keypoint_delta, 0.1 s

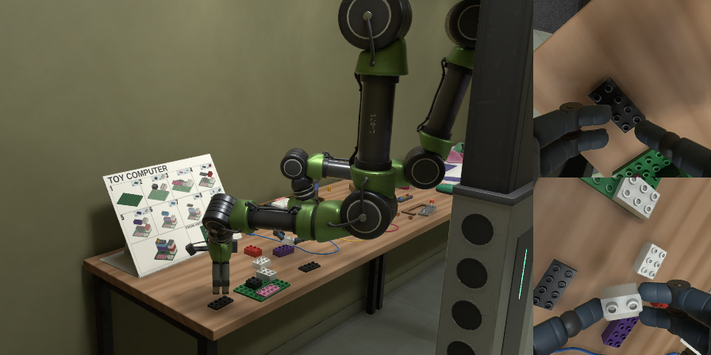R 74 589 1507, -35 93 7, -93 -36 7, 26, tips 0 -22 129, 12 21 130, -12 21 130. L -102 635 1281, 0 100 0, -11 0 99, 20, tips 0 19 129, 12 -17 130, -12 -18 130. Base. Camera 672, 1 26 97, 100 -2 0

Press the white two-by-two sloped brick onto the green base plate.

R482513459506500493534516470t500507497i500492496m500494498 L500500500501500496500500505t500500500i500500500m500501500 B500500500
